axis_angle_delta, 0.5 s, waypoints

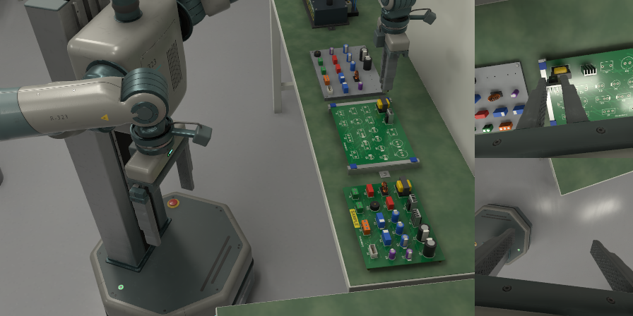R 386 -462 267, 0 0 -100, 0 -100 0, 128. L 650 257 102, -1 0 -100, 45 -90 0, 23. Base. Camera 805 -1031 1039, -32 65 -69, 93 37 -7

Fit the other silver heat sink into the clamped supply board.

right position: 0.0 -0.1 -0.1; rotation: 0.44 -0.90 -0.05 0.1
left position: 4.5 -10.1 -1.0; rotation: -0.38 -0.92 -0.11 0.4; gripper: 0.0
base: 0.0 0.0 0.0
